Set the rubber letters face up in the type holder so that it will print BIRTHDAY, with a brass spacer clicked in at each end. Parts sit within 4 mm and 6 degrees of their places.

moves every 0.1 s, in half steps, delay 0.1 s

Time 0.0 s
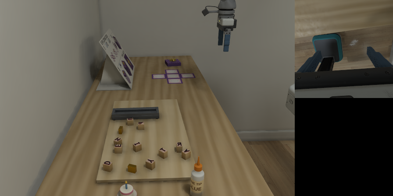C524 R580572547500600500506500600110e635462492

hold
B504500502
B514500507
B524500514
B530501521
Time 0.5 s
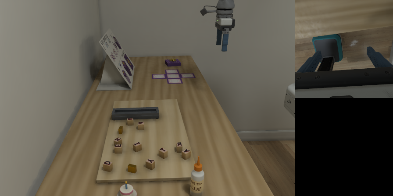C524 R577571547499600500505500600110e633462492

B529500523
B521501519
hold
hold
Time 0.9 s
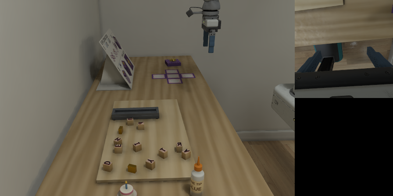C524 R562572544500600500501500600110e621462492

hold
hold
R485500492500500500460 B500500500
R473500483500502500460
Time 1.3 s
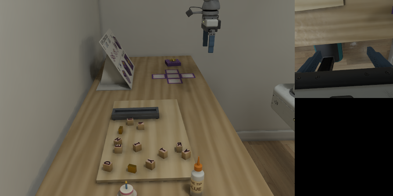C524 R562572544500600500501500600110e620462491

R447500465500506500460
R424504450500512500460
R404504438500520500460
R394508432500528500460
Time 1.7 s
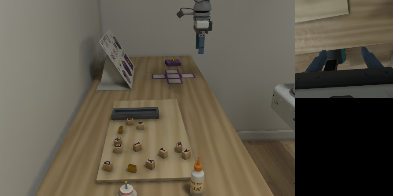C524 R550572535500600500507500600079e616463491

R390510429500536500500
R389516428498542501500
R390520429499548503500
R390524429501552502500
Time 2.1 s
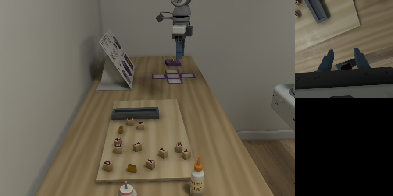C524 R527574520500600500534500594044e603468489

R391528431500558500500
R391536431498560501500
R395544434499562503500
R400554435501562502500
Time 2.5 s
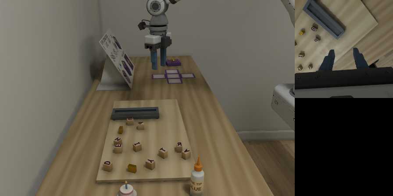C524 R505581506501600500569500573044e586477486

R406566439501562502500
R411578443498560501500
R424592455498552501500
R439602462501544502500
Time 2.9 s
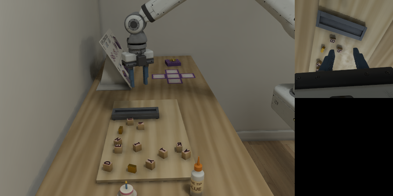C524 R485595493501600500593499537044e569492482

R462600475501530502500
R479586486499518503500
R492560498
R496538500
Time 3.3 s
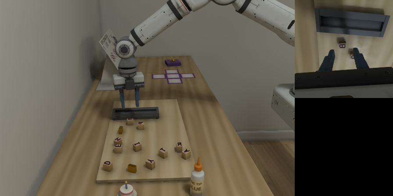C524 R478615488501600500598499518044e558507480

hold
R500506500
hold
hold
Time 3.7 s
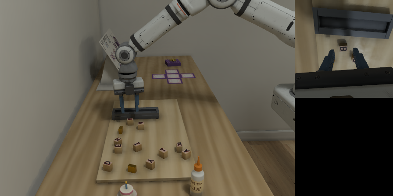C524 R478618488500600500598500518044e556510480

hold
R500502500
R502508499
R501512497
R501512497500502500500
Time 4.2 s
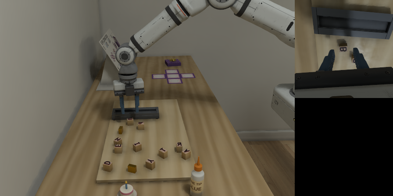C524 R478619488500600500598500518044e556510480

R499510498
R499510498
R499510498
R501512497
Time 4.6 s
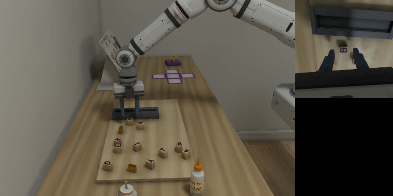C524 R478622488500600500598500517044e555512480

R501512497
R501512497
R499510498
R499510498
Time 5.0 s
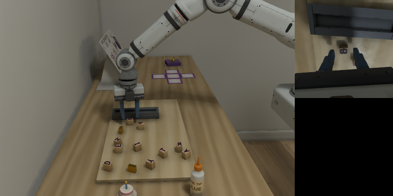C524 R478624487500600500598500517044e554513480

R500510500
R502512499
R502512499
R500512500
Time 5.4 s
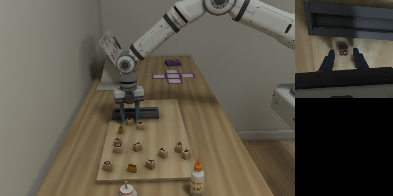C524 R478627487500600500598500517044e554515480

R500510500
R500508500
hold
hold
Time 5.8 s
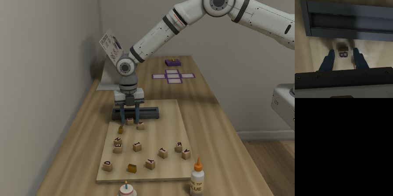C524 R478629487500600500598500517044e553516480

hold
R501500502502500499471
hold
R500500500500500500500
hold
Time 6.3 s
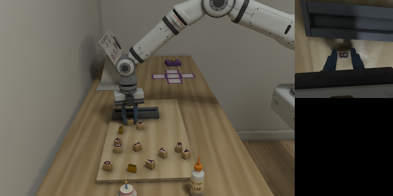C524 R478629487500600500598500517027e553516480

hold
hold
R500492500
R500480500500500500490
R501466502500496500500
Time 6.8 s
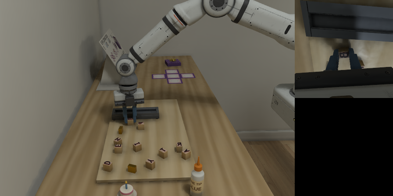C524 R478628487500600500598500517023e553516480

R498456505500486500500
R493458513500470500500
R489468522500448500500
R485480528499432498500
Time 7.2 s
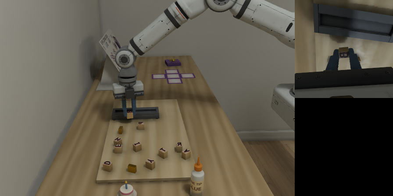C524 R477621488500600500596500528023e555512480

R483486532500424500500
R484492534500422500500
R484496534500422500500
R482498534500422500500
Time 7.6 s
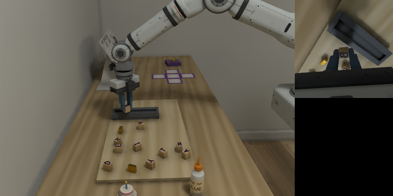C524 R474617494500600500569500572023e554514483

R482500534500424500500
R486504530500432500500
R487506523500442500500
R491508516500456500500
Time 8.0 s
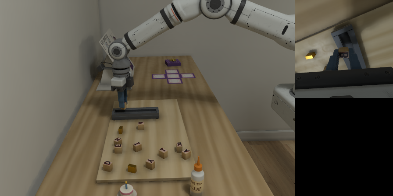C524 R470617501500600500522500597023e553519487

R495510512500472500500
R497508506500486500500
R499504503500494500500
hold
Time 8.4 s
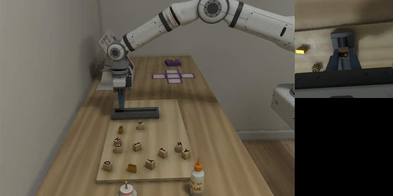C524 R469619504500600500499500600023e552522488

hold
hold
R497500499
R495502498
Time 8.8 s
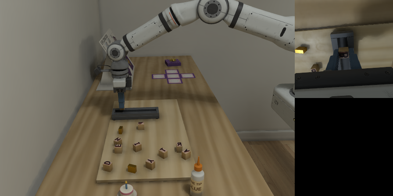C524 R469620504500600500499500600023e552522488

R492504498
R490504498
R493506499
R496508500
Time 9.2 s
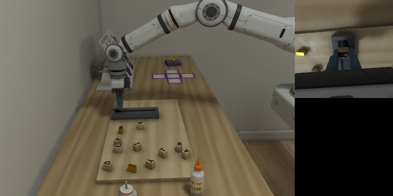C524 R467620504500600500499500600023e551525488

R500510500
R500510500
R500510500
R500510500
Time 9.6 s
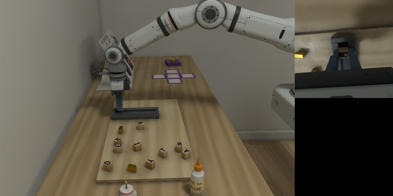C524 R466623504500600500499500600023e550527488

R502510499
R502508499
hold
hold
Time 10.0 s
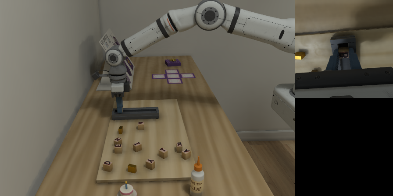C524 R466624503500600500499500600023e550528488

R500500500500498500521
hold
R500500500500500500500
hold
hold
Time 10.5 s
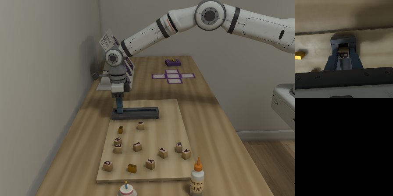C524 R466624503500600500498500600032e550528488

hold
R501498502
R501486502
R502472499
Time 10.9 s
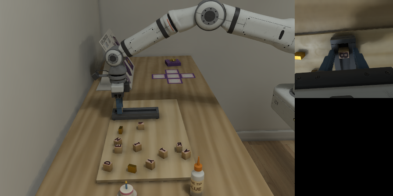C524 R466624504500600500498500600044e550528488

R505456484500506500500
R511448465500516500500
R521450432500532500500
R530462403500544500500
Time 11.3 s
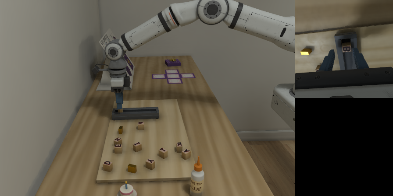C524 R467617500500600500503500600044e552521486

R536478381500552500500
R538490376500556500500
R538500376500558500500
R539506377500558500500
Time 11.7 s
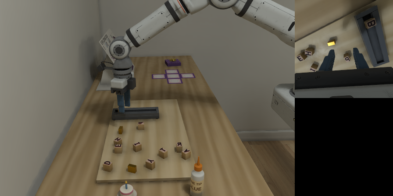C524 R475611478500600500538500592044e556508474

R539516377500556500500
R536526384500554500500
R530536403500546500500
R524542426500536500500
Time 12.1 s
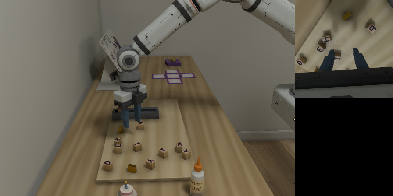C524 R483615452500600501572500570044e559504461

R516538458498520501500
R508530480497510499500
R502514495
R501506497500500500500
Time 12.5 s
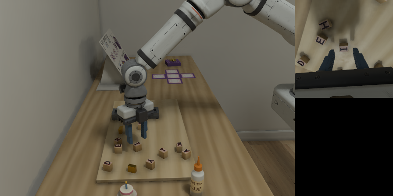C524 R486622442500600500583500556044e558507455

hold
hold
hold
R501502502
R501508502
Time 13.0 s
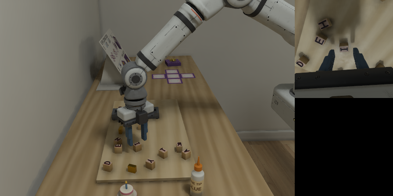C524 R486623441500600500583500556044e558507455

R501512502500502500500
R500512500
R500510500
R500510500
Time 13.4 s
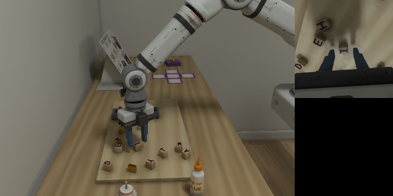C524 R486625442500600500583500555044e558508455

R500512500
R500512500
R500512500
R500508500
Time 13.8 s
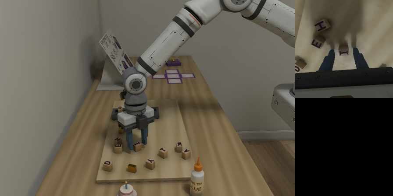C524 R486628442500600500583500555044e557510455

hold
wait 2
R500500500500500500472
hold
hold
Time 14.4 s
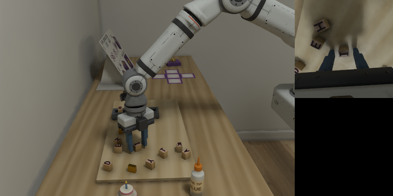C524 R486629442500600500583500555044e556511454

hold
hold
hold
hold
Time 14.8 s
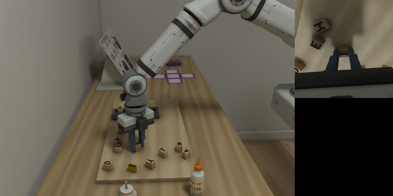C524 R486629442500600500583500555023e556511454

hold
R502492499500500500490
R502478499
R499456507500496500500
R496436518500492500500
R490426546500480500500
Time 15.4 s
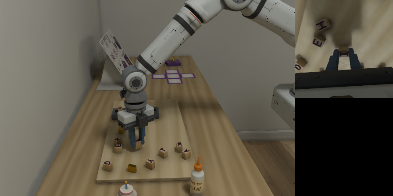C524 R486625442500600500583500556023e558508455

R484434581499464498500
R479448609499450498500
R474464621500444500500
R474480625500442500500
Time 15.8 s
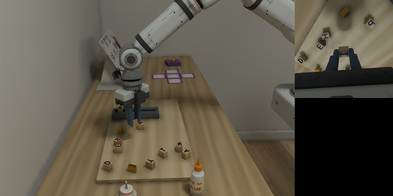C524 R483611457500600500567500574023e560502464

R475490627500442500500
R475500627500442500500
R473508623500442500500
R477520610500448500500
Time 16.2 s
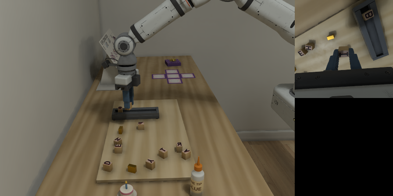C524 R477608483500600499531501595023e559505477

R480530590501458502500
R487532561503472501500
R495528532503484501500
R498520513
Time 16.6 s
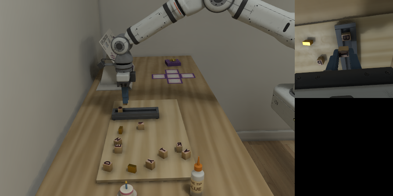C524 R473614502500600500501500600023e555514487

R499508503500498500500
hold
hold
R502500499
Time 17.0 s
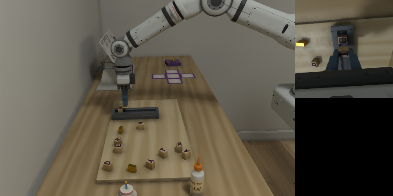C524 R472616504500600500498500600023e554516488

R502504499
R502508499
R501512497
R501512497
R500510500
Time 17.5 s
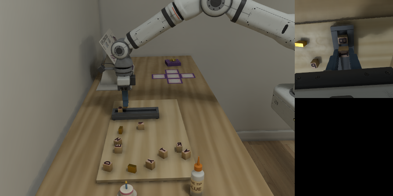C524 R473618504500600500498500600023e554517488

R498510501
R498510501
R497512499
R497512499
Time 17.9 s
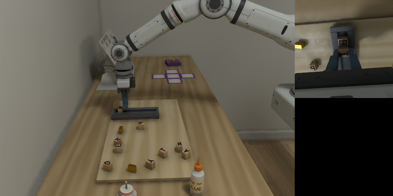C524 R472620504500600500498500600023e553519488

R497512499
R498510501
R498510501
R499512498
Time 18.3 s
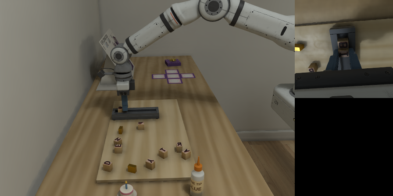C524 R472623504500600500498500600023e552520488

R499508498
R500504500
hold
hold
